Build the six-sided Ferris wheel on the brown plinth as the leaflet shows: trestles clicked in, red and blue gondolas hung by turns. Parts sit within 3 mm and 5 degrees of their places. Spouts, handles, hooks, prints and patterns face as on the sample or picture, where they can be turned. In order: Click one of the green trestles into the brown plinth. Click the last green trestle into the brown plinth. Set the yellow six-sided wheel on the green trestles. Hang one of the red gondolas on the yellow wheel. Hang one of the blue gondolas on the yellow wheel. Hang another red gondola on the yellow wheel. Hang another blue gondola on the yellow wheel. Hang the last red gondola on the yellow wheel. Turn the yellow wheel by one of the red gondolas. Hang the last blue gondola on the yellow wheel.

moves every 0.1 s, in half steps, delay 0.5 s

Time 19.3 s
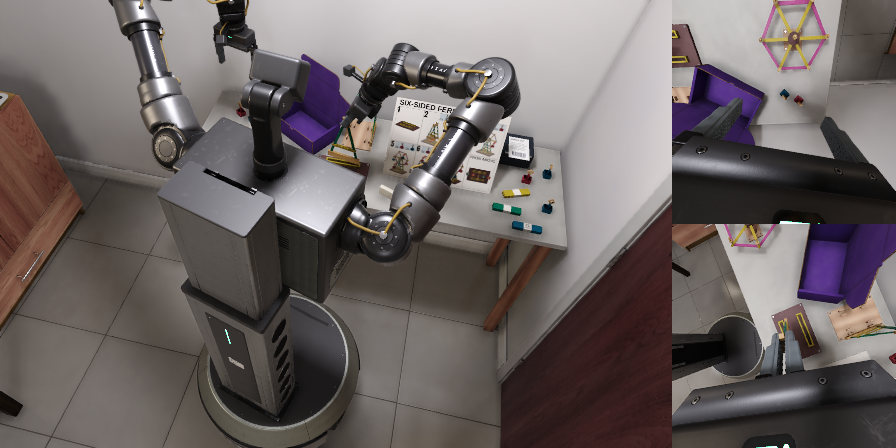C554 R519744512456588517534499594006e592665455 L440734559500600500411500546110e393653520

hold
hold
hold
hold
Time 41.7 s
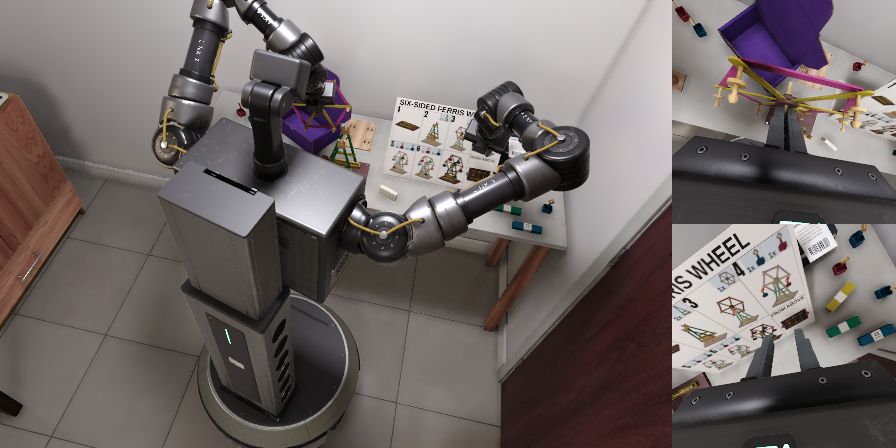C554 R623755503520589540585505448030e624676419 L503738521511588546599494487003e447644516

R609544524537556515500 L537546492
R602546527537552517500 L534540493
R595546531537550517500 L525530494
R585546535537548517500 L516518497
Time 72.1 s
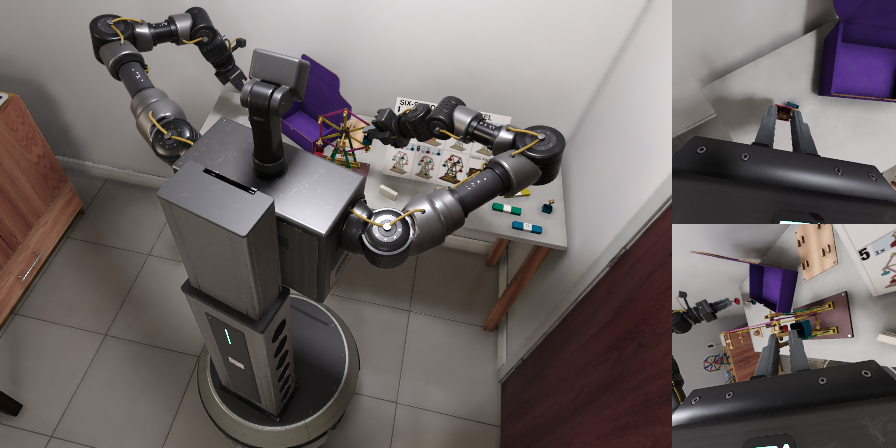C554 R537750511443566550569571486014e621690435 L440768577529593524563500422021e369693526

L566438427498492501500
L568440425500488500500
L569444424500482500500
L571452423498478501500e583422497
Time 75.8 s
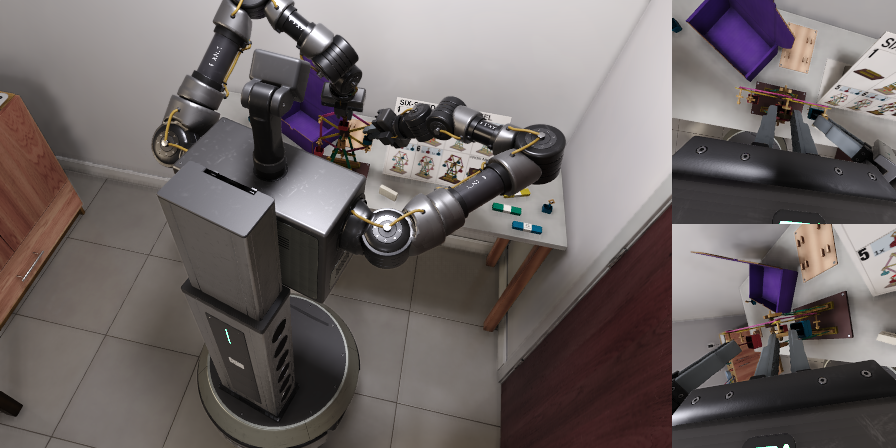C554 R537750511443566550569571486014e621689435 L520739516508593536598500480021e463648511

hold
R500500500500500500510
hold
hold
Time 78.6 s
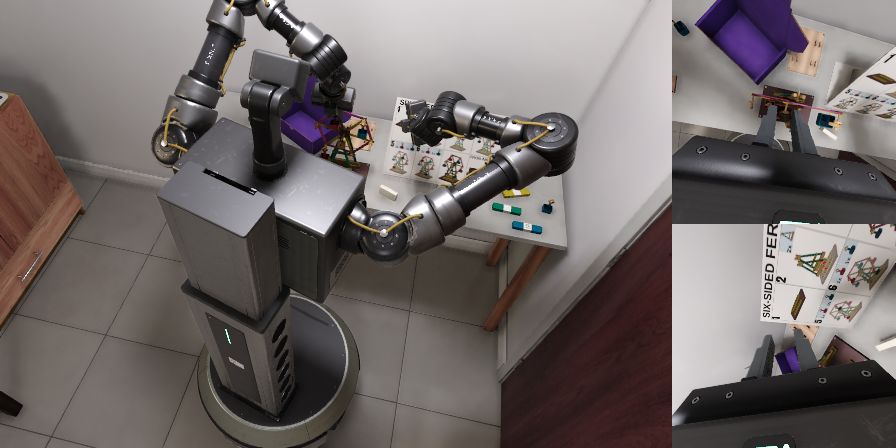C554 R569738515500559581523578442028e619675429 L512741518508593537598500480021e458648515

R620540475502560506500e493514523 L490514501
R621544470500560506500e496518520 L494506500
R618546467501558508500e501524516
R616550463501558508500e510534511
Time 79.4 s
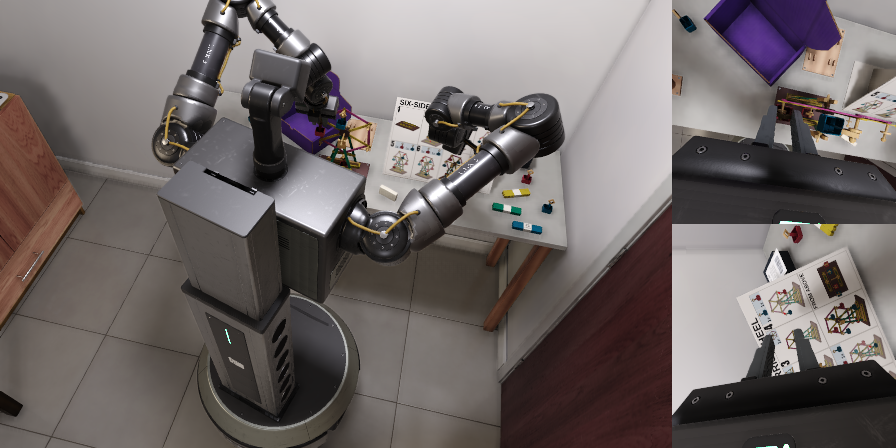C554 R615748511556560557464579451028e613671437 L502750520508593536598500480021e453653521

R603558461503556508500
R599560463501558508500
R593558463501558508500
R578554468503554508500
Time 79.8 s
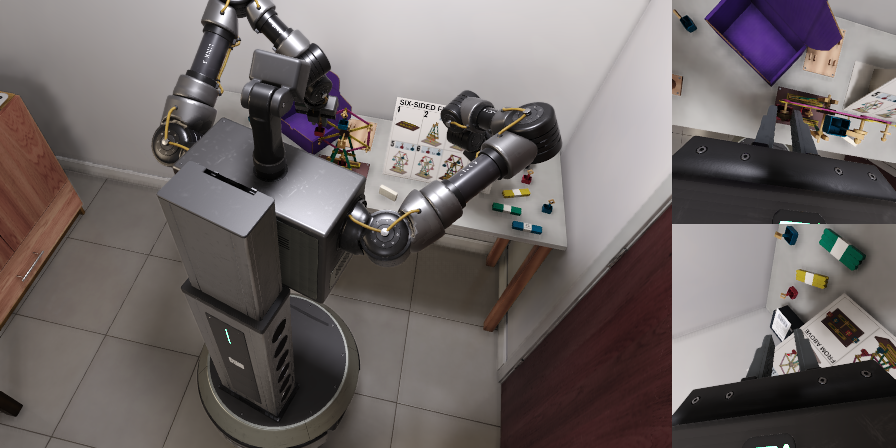C554 R638758503570563533445577470028e615679439 L502750520508593536598500480021e453653521

R563548473502546506500 L500500500
R546540480501536504500 L500500500
R533532487501524504500
R521522493501512502500
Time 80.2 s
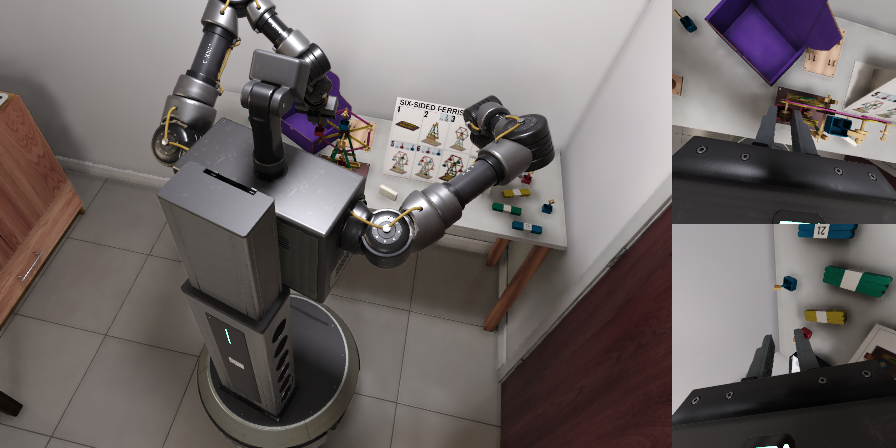C554 R660770496574567505433574495028e616690443 L502750520508593536598500480021e453653521

R511512496
R504506501
R501502502500500500500
hold
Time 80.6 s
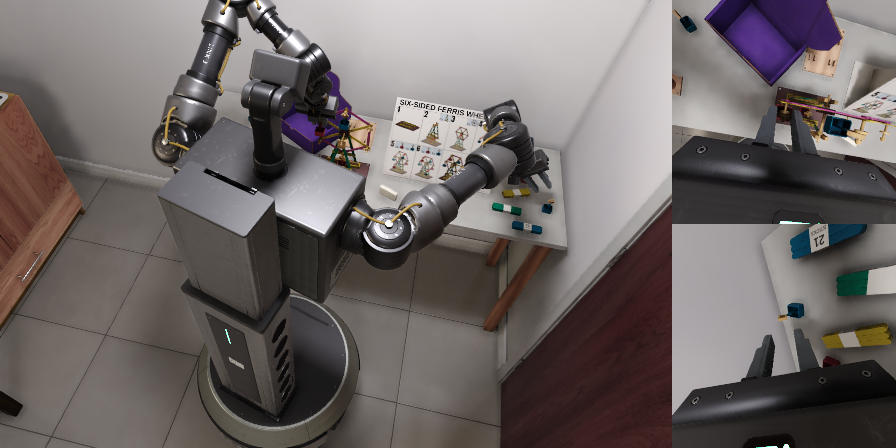C554 R673780490569570482433571518028e612703452 L502750520508593536598500480021e453653521

hold
hold
hold
hold
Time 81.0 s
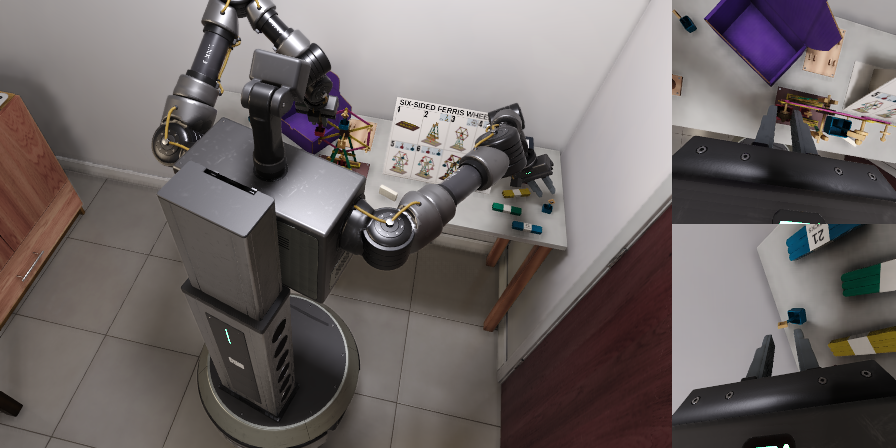C554 R676783489567571478433571522028e610708454 L502750520508593536598500480021e453653521

R502500499
R503502497
R507506496
R511512494
R516518492
R520520491
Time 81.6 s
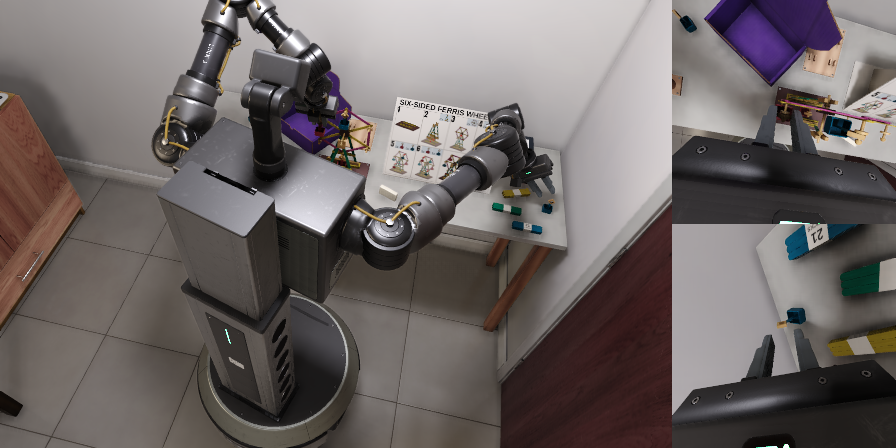C554 R676783489567571478433571522028e610708454 L502750520508593536598500480021e453653521

R519518494
R513514496e501522497
R508508497e502516499
R506504498e501510497
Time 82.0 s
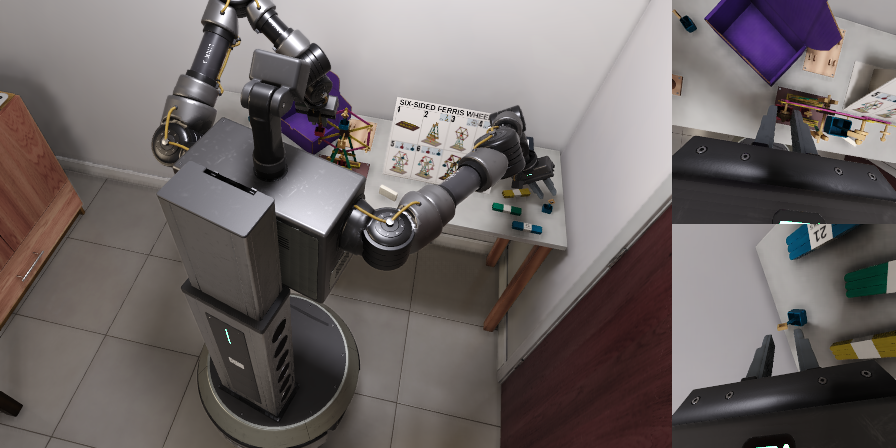C554 R678785488567571478433571522028e610709454 L502750520508593536598500480021e453653521

Re501504497
hold
hold
R500498500500500500484
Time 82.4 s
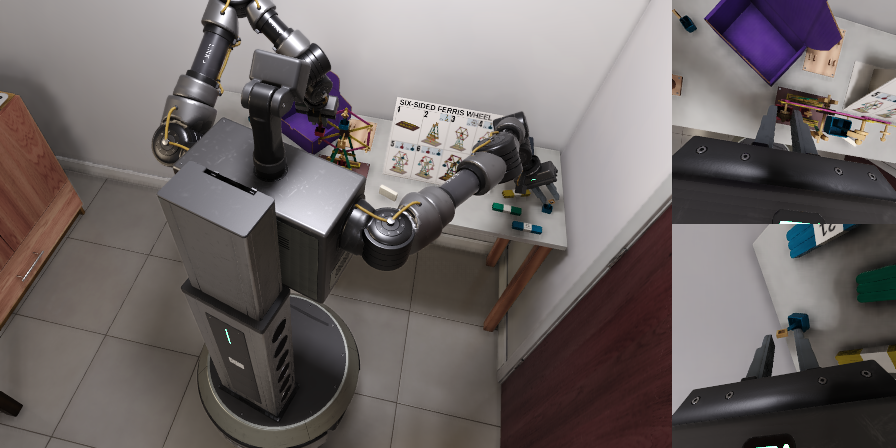C554 R681788487567571478433571522028e610713454 L502750520508593536598500480021e453653521

hold
hold
R498500501
hold
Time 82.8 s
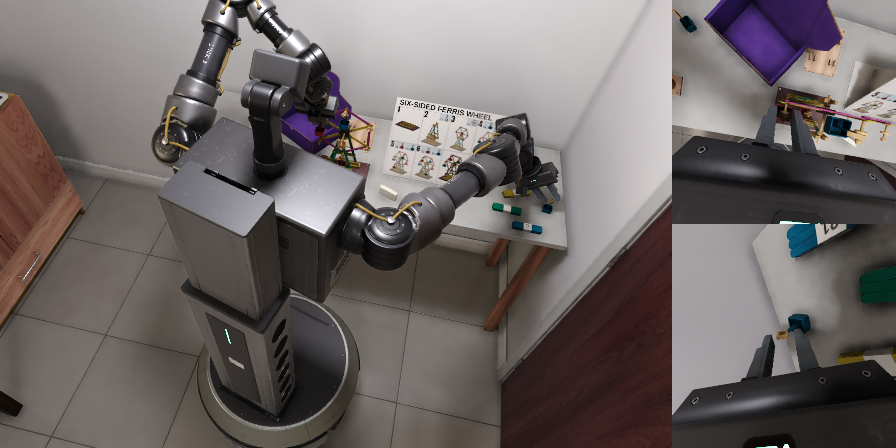C554 R682789487567571478433571522028e610715454 L502750520508593536598500480021e453653521

hold
hold
R500496500
R500492500
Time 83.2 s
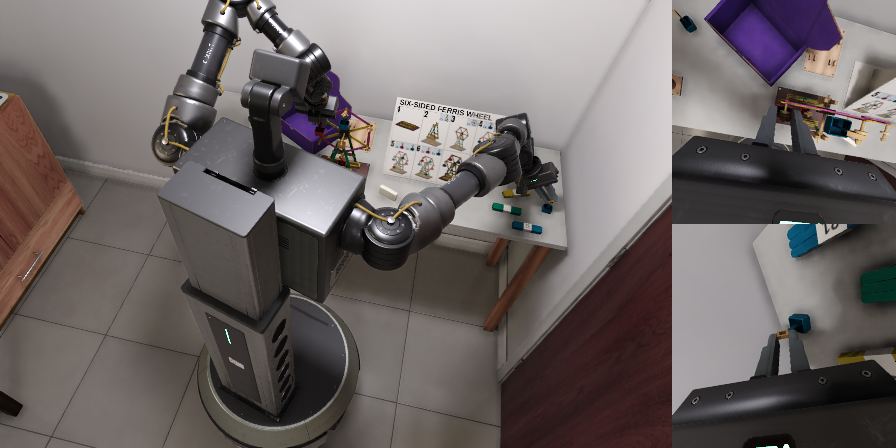C554 R682788487567571478433571522015e610715454 L502750520508593536598500480021e453653521

R500480500499498503500
R499470498496496506500
R496464499490486514500
R492466503484476522500
R486474503479466530500
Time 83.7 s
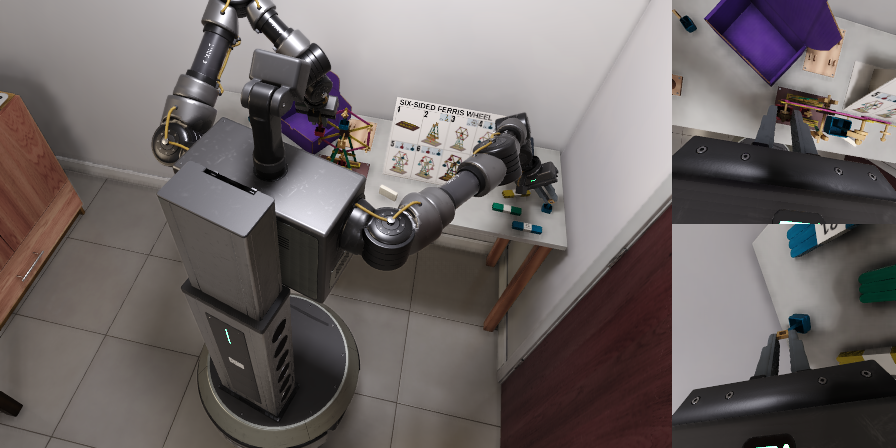C554 R682788487567571478433571522015e610715454 L502750520508593536598500480021e453653521

R482482504474458536500
R476492504473452539500
R470496506475450540500
R462500506479448539500
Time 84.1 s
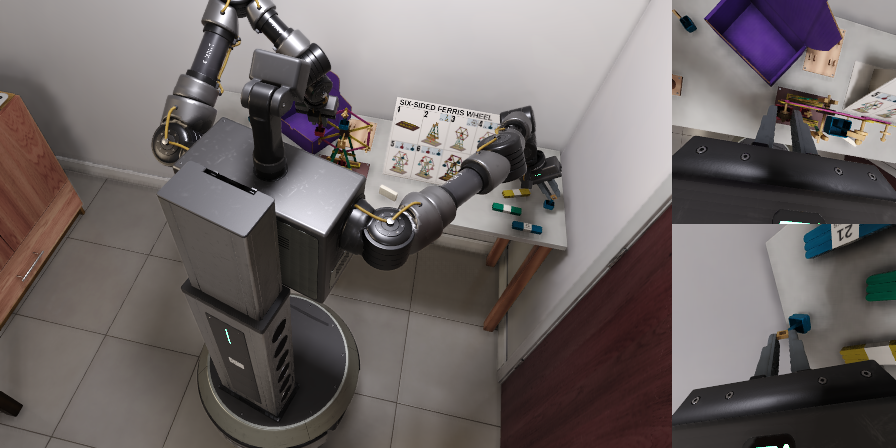C554 R681782487564574479427567514015e611710453 L502750520508593536598500480021e453653521

R456500508481446538500
R448502509483444537500
R442504509487444538500
R434504511491444537500
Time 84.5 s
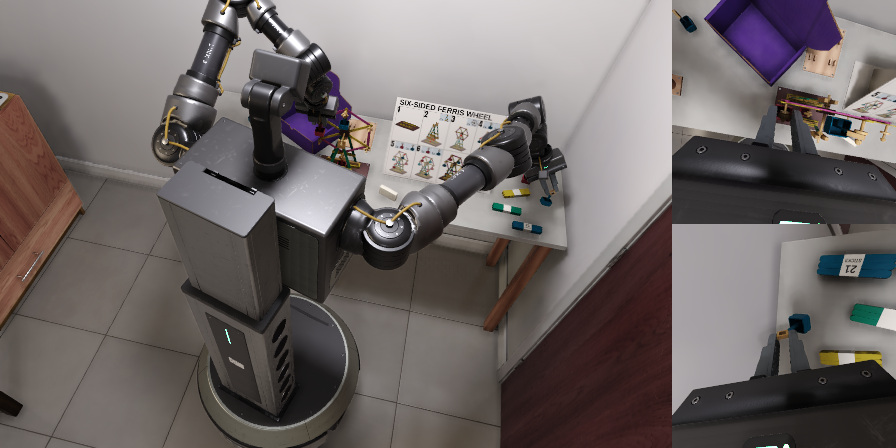C554 R678779488552583481415550486015e612705452 L502750520508593536598500480021e453653521

R427502510493442536500
R417502511495440535500
R409500512499442534500
R399498513503442533500e515470474
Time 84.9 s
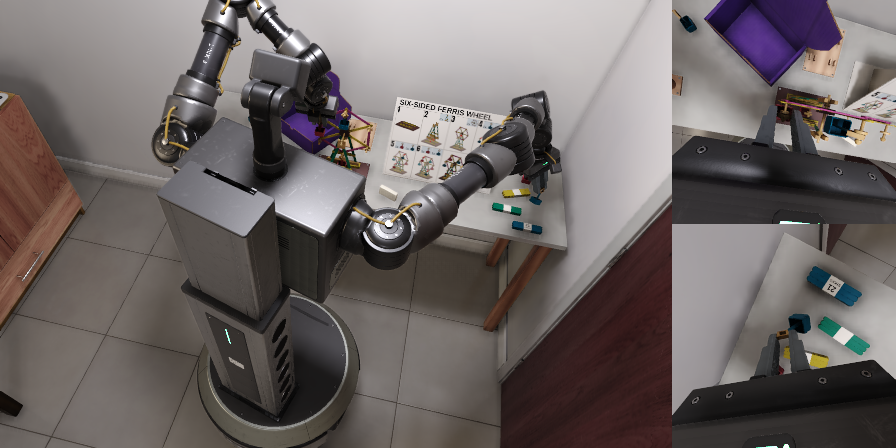C554 R668780490533593486419520444015e612701451 L502750520508593536598500480021e453653521

R393494513504442532500
R382492514506442532500
R377492516510442530500
R374492515512446530500
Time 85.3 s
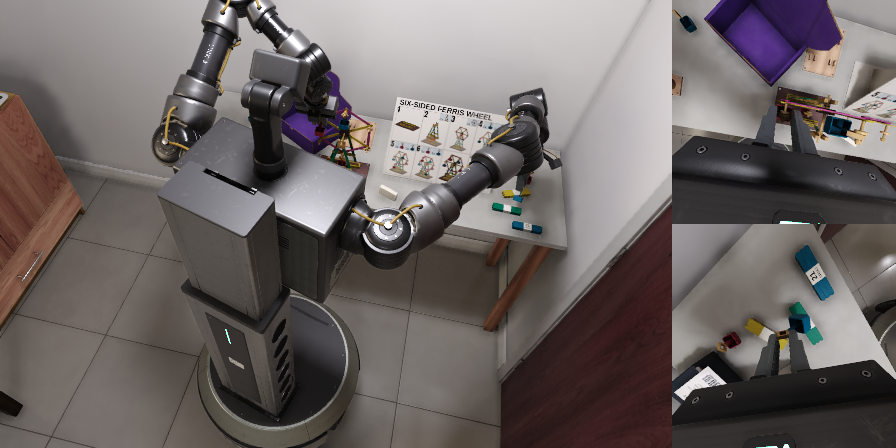C554 R653780492513599491446500416015e615697447 L502750520508593536598500480021e453653521

R374490515513448527500
R370488514517450526500
R370486516518452523500
R370486516518454523500e503498495
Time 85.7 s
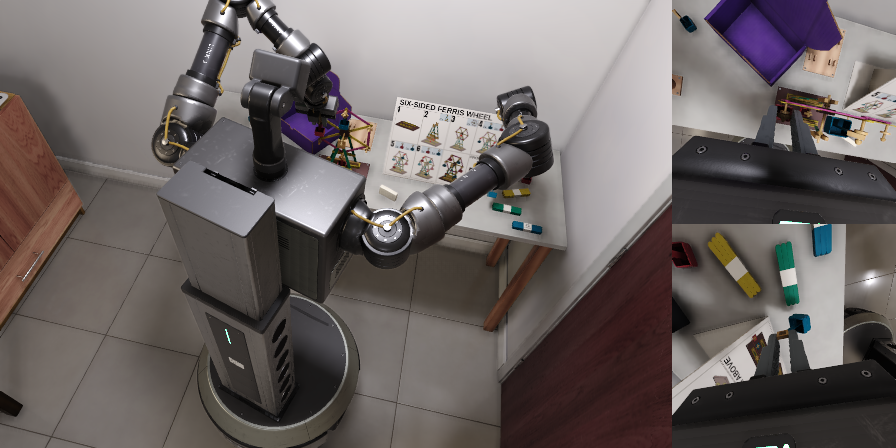C554 R631779495494600496484495401015e617692442 L502750520508593536598500480021e453653521

R371488518520456523500
R370488516522456522500
R372488515524458521500
R372486515526458521500
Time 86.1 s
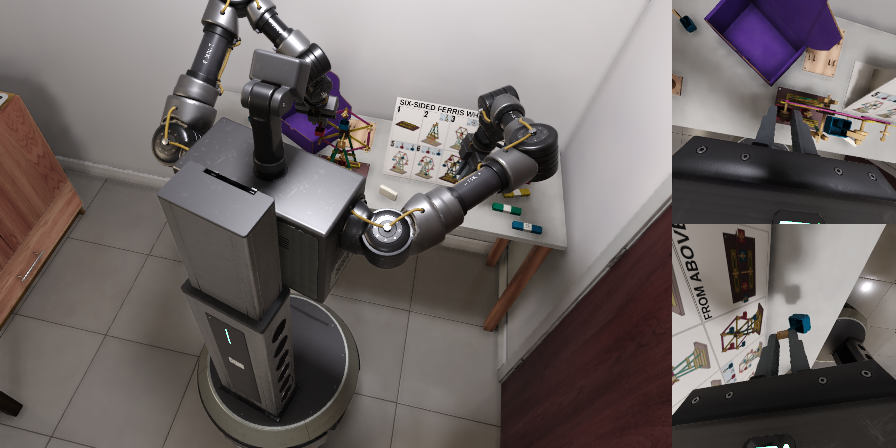C554 R606777498477597501521505402015e620691438 L502750520508593536598500480021e453653521

R375486517528458520500
R377486516532456521500
R381488517537456521500e493522517
R391488515539456521500
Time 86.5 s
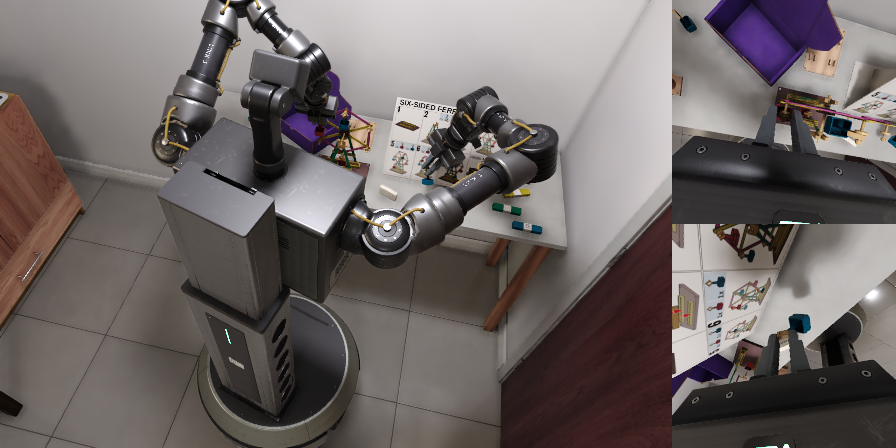C554 R580775501462593504548524415015e620692438 L502750520508593536598500480021e453653521

R407488512539458521500
R432490510538462519500
R454494507535468516500
R476496504523480511500
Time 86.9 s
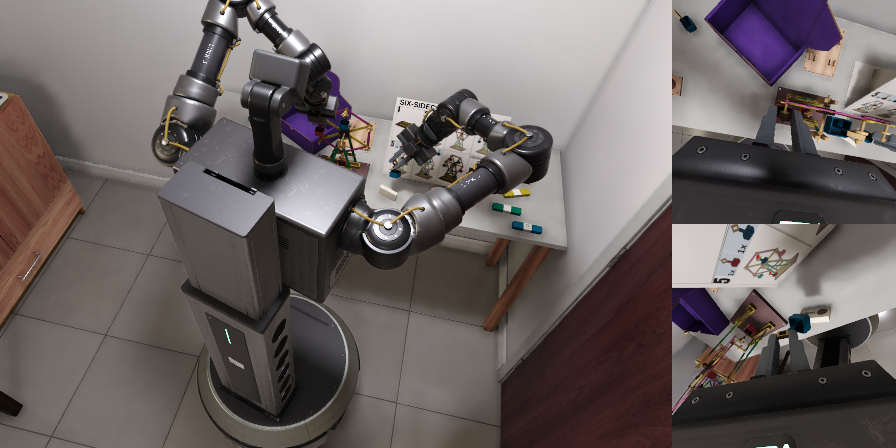C554 R556772503448585509565546440015e618696441 L502750520508593536598500480021e453653521

R488498502513488506500
hold
R498500501503500501500
hold
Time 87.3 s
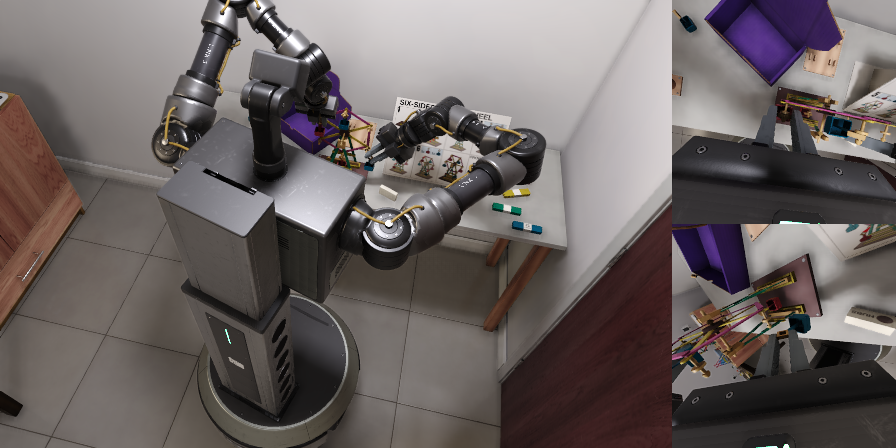C554 R539770506435575513571566475015e617701444 L502750520508593536598500480021e453653521

hold
hold
hold
hold
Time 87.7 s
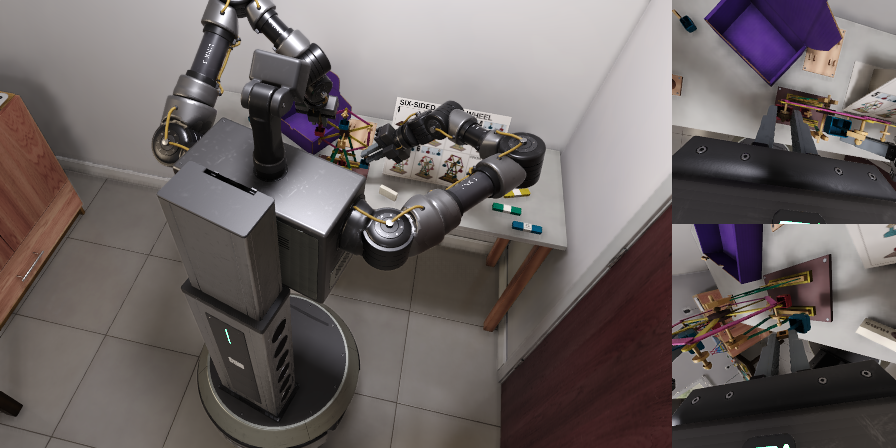C554 R536769506431571514570570486015e618703444 L502750520508593536598500480021e453653521

hold
R501500502
R501498504
R503498508
R502498512
R503498516
R504498518
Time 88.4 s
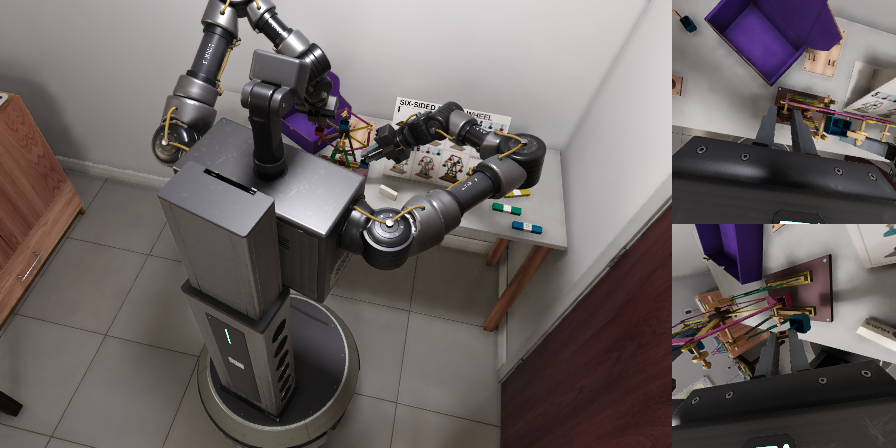C554 R536770506431571515569571486015e618704444 L502750520508593536598500480021e453653521

R504500518
R503502514
R503504508
R501504504
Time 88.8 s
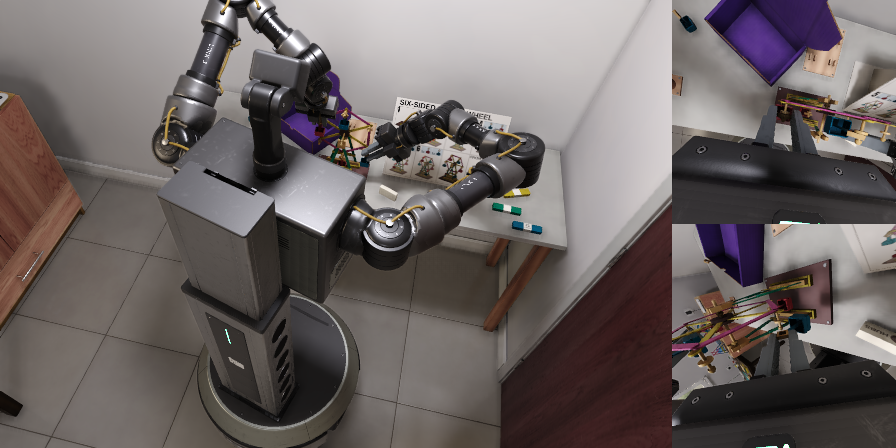C554 R537769508431571515569571486015e617703444 L502750520508593536598500480021e453653521

R500504500
hold
hold
hold
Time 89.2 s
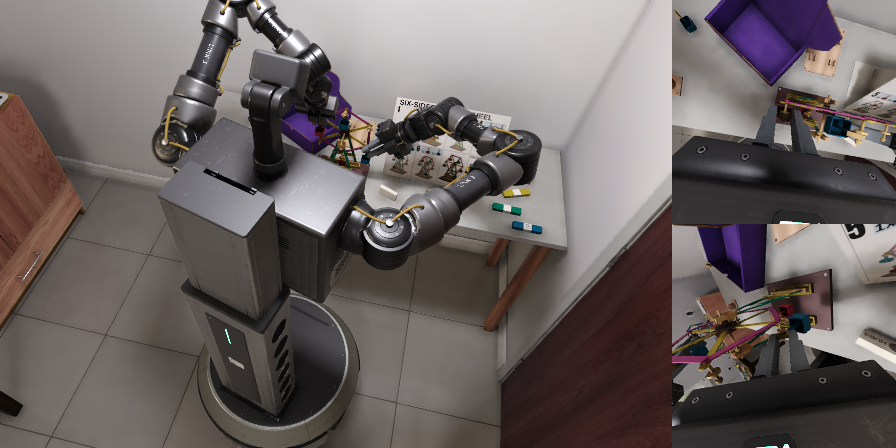C554 R538769511431571514569571486015e616703446 L502750520508593536598500480021e453653521

R500500500500500500510
hold
hold
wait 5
R500498500
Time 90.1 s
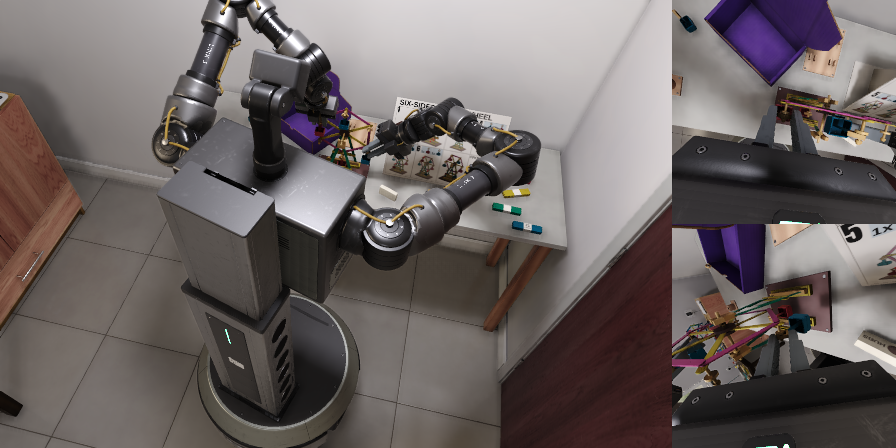C554 R538770511431571514569571486015e616704446 L502750520508593536598500480021e453653521

R502496499
R510488499
R521478495
R535472492500500500509
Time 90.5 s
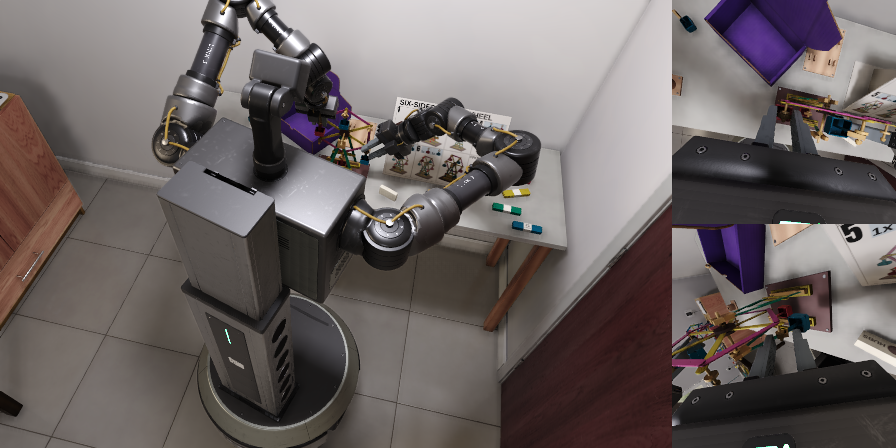C554 R538770511431571514569571486025e616704446 L502750520508593536598500480021e453653521

R547470490
R563476492501500496500
R580488494503502491500
R595500494506506485500e520472459
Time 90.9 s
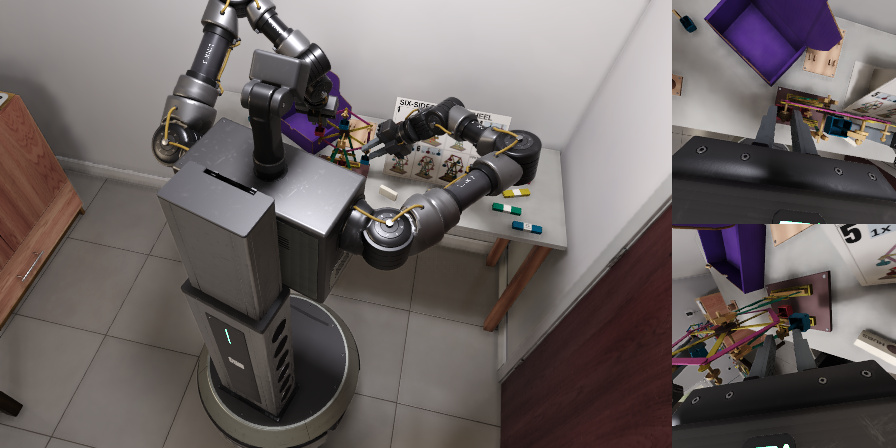C554 R538769511431571514569571486025e616703446 L502750520508593536598500480021e453653521

R607508492506508481500e523474454
R614510489509510478500e518472454
R618512488509510476500
R620508487510510473500
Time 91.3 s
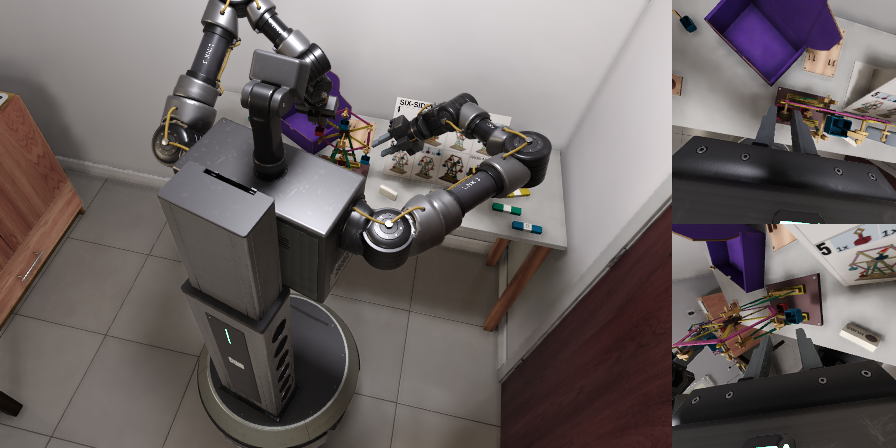C554 R547764510431571515570570486034e619699441 L502750520508593536598500480021e453653521

R618506486508510474500
R617506484510512473500
R621506483509512472500
R621504483509512472500
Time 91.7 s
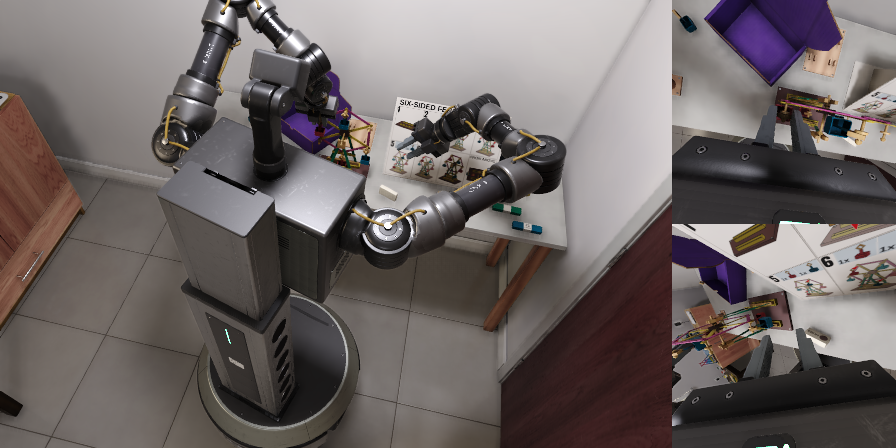C554 R565764508439577520576564485034e624694432 L502750520508593536598500480021e453653521

R620504485511512469500
R617506490511512469500e509492463
R616508495511512469500e506494473
R618512500511512471500e504502482
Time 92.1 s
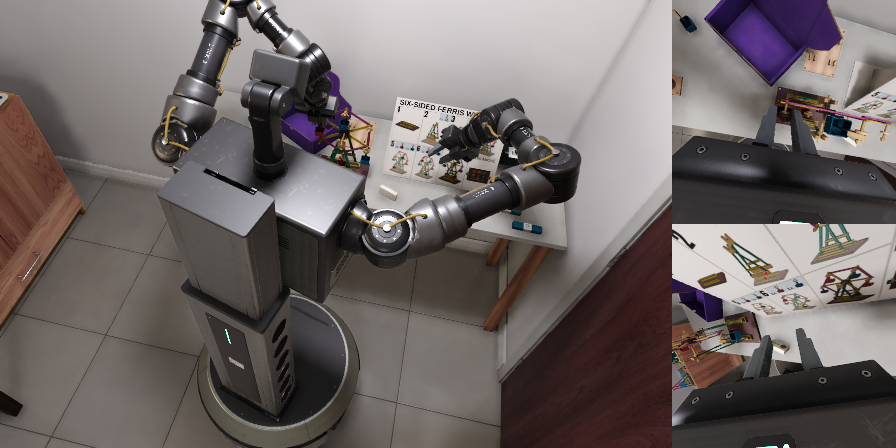C554 R592766505457585531586549483034e627691422 L502750520508593536598500480021e453653521

R620518506511514471500
R620524512511514469500
R618528519511512469500
R616530524511510471500
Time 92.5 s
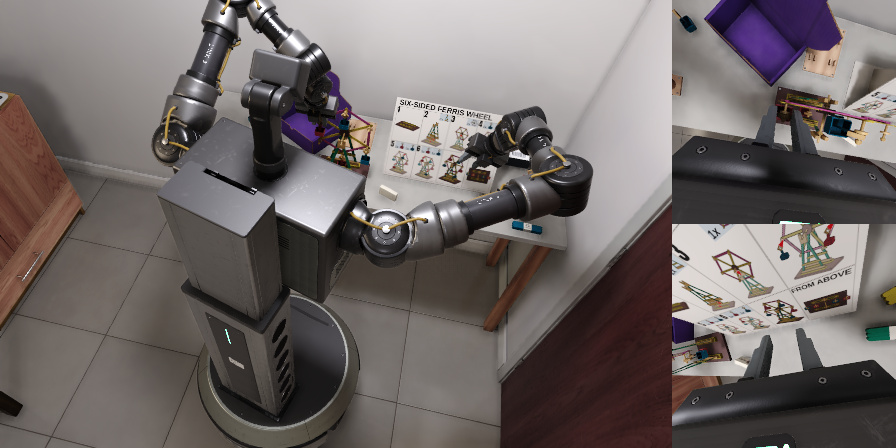C554 R616767502478589540592532479034e630690414 L502750520508593536598500480021e453653521

R609532524509510476500
R594532528507508483500
R574530526505504490500
R554526522503502495500
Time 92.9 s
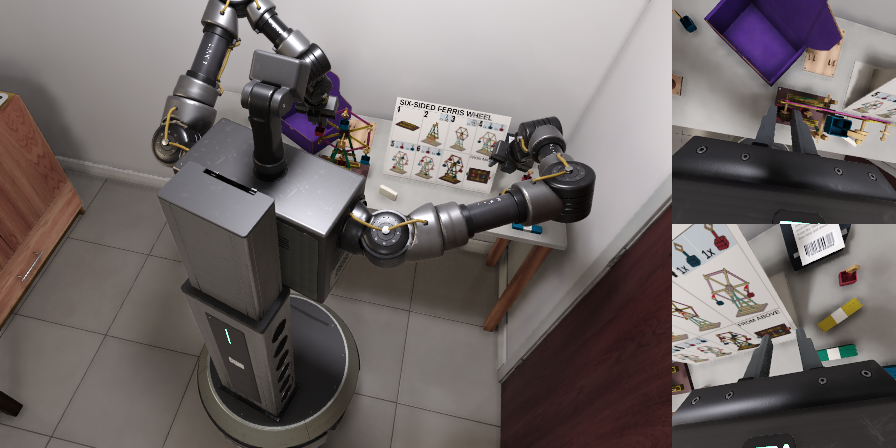C554 R637770503497589546595518473034e630691411 L502750520508593536598500480021e453653521

R535524516
R518518515
R508512510
R503504508
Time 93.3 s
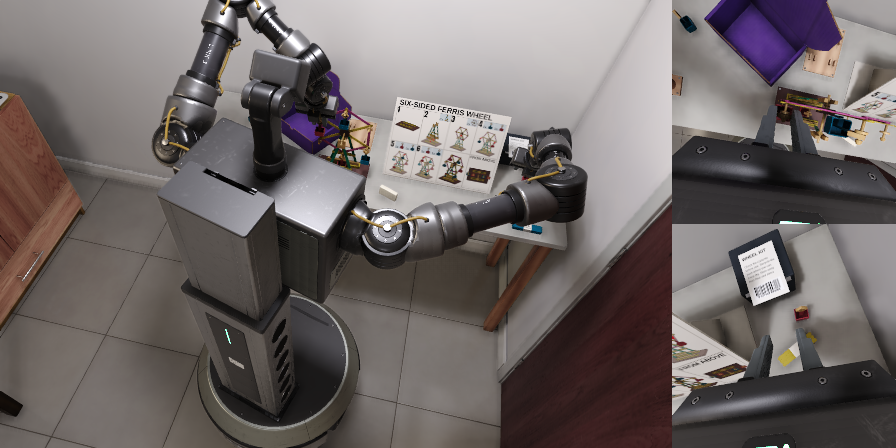C554 R661777508517584552594501467034e630697416 L502750520508593536598500480021e453653521

R499502503
hold
hold
hold
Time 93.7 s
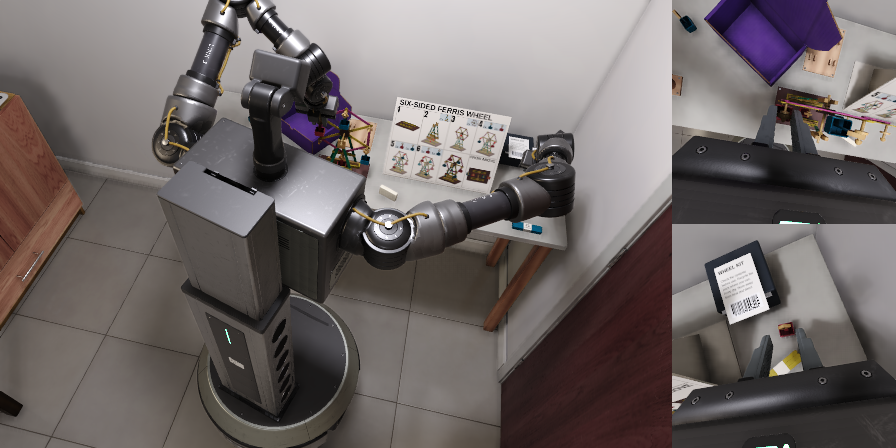C554 R670782511519583552594500466034e629702422 L502750520508593536598500480021e453653521

hold
hold
R499498498
hold
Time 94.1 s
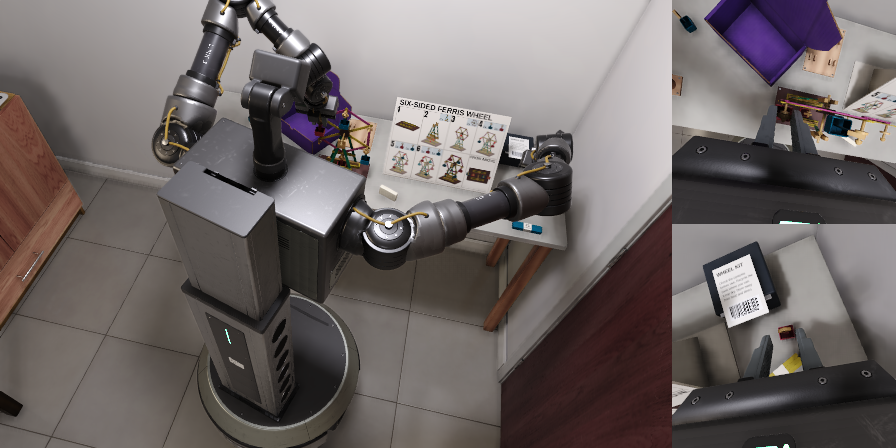C554 R670782512519583552594500466034e628703424 L502750520508593536598500480021e453653521

hold
hold
R500500500
hold
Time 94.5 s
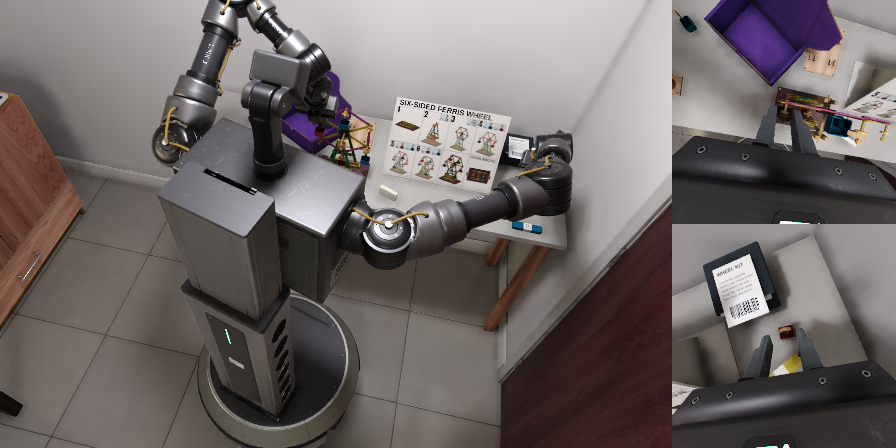C554 R670782512519583552594500466034e628703424 L502750520508593536598500480021e453653521

hold
R500502500
R501502502
R502508506
R503512509
R506520513
R506522517
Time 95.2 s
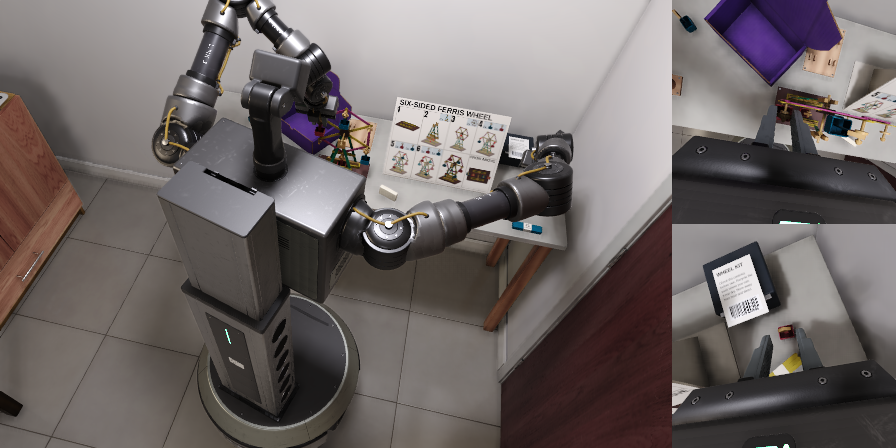C554 R670782512519583552594500466034e628703423 L502750520508593536598500480021e453653521

R505522515
R504516511
R502510506
R501504502
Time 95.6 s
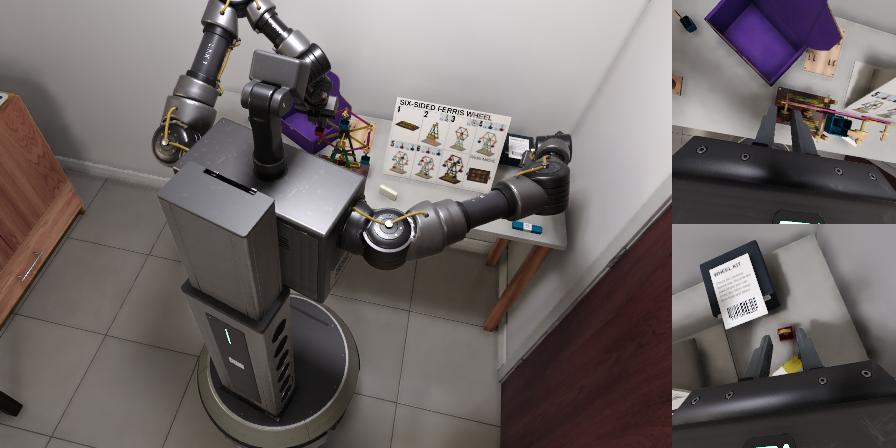C554 R671784513519583552594500466034e628704425 L502750520508593536598500480021e453653521

hold
R500500500
R500500500500500500484
hold
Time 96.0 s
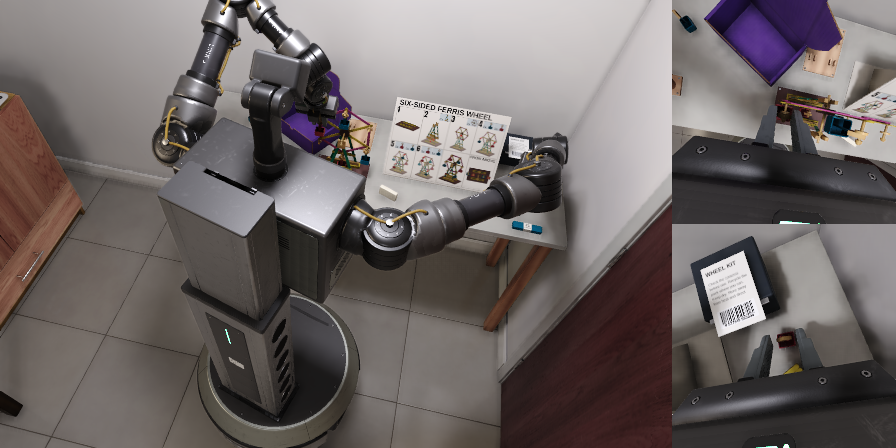C554 R672788516519583552594500466034e626708429 L502750520508593536598500480021e453653521

hold
hold
hold
hold
hold
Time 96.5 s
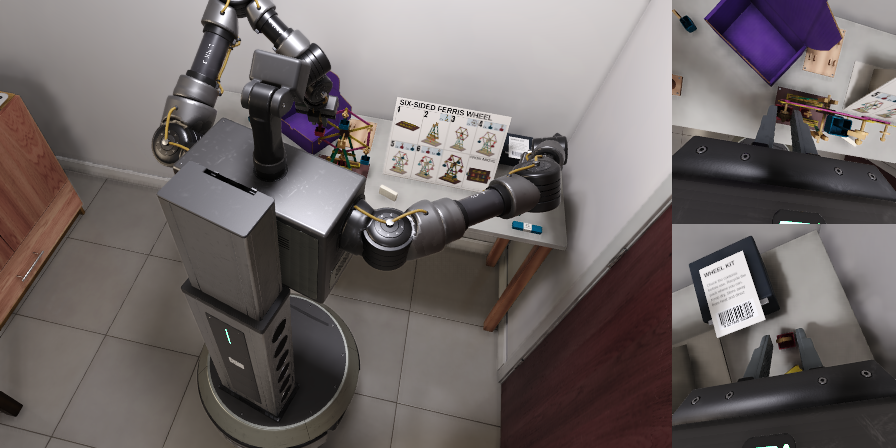C554 R672789516519583552594500466034e626708430 L502750520508593536598500480021e453653521

hold
R500496500
R500490500
R500478500
R497466499
R492450494
R481438487500498500500
R464430480
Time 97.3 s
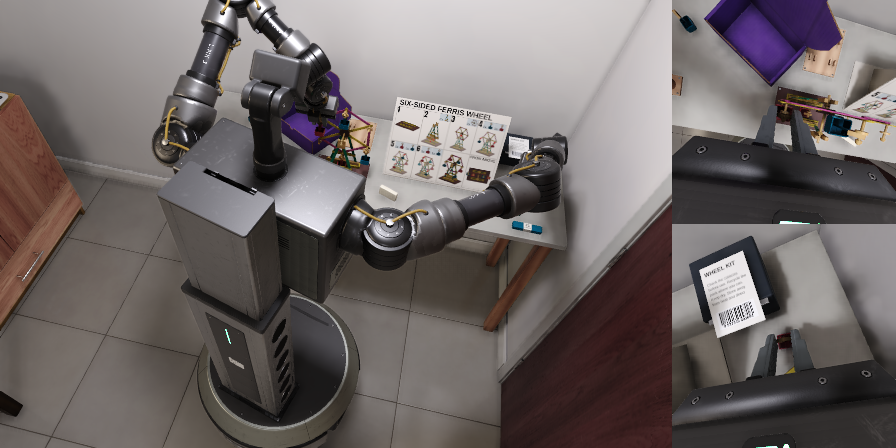C554 R672788516519583552594500466020e626708430 L502750520508593536598500480021e453653521

R445428474500496500500
R427430472
R415436474500496500500
R406442477500496500500
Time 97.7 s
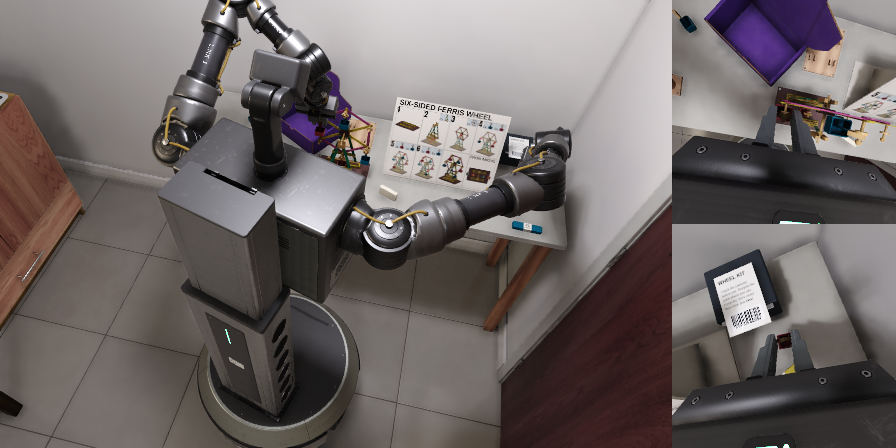C554 R671781515519583552594500466020e627704428 L502750520508593536598500480021e453653521

R400446479499494503500
R396452480
R391456482
R387460483500498500500
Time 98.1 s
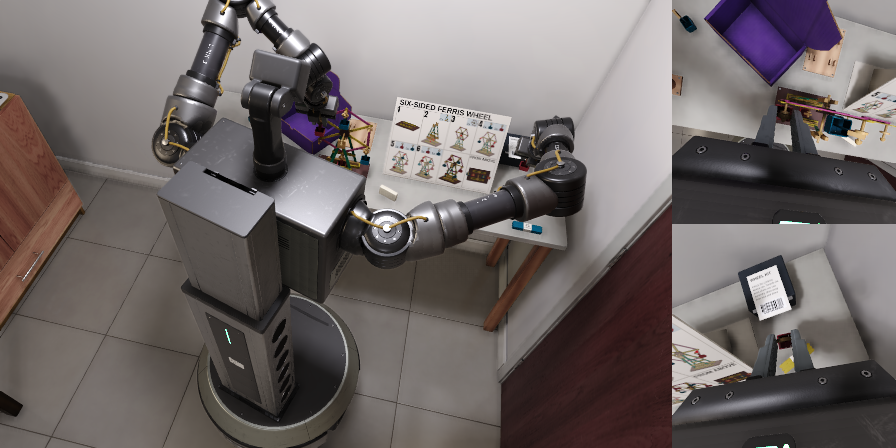C554 R659767510518583553595499468020e629694417 L502750520508593536598500480021e453653521

R386464486498496501500
R385468490498496501500
R384472493
R380474496500498500500e474456542
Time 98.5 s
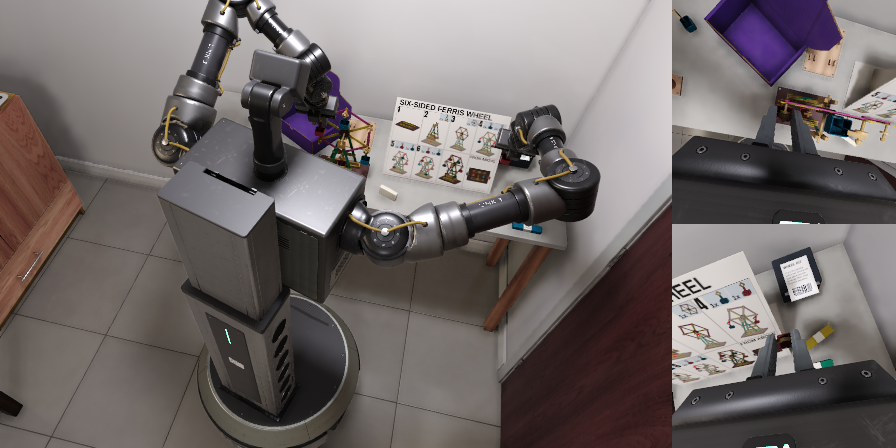C554 R639756506517583554596500470020e630687409 L502750520508593536598500480021e453653521

R379478498501496502500e467450551
R380482500
R378486501498496501500
R379490503498496501500
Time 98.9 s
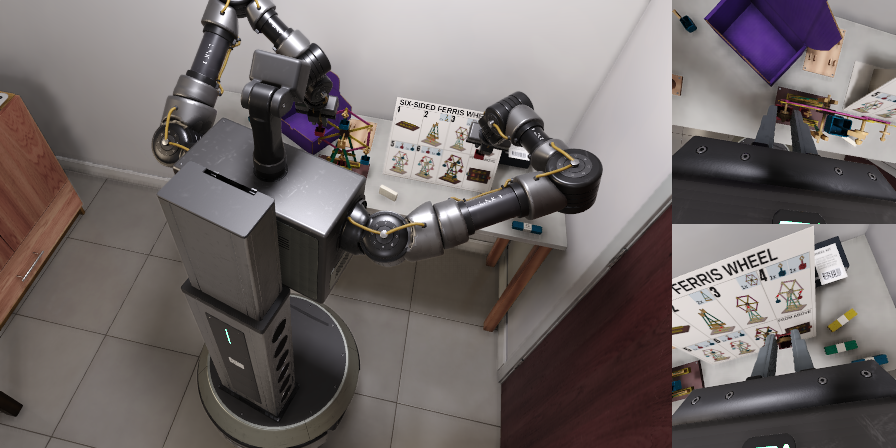C554 R617749503516583554596500472020e628681409 L502750520508593536598500480021e453653521

R379494505
R380498507500498500500e424456587
R380502508500496500500e413458586
R379508511e405464587
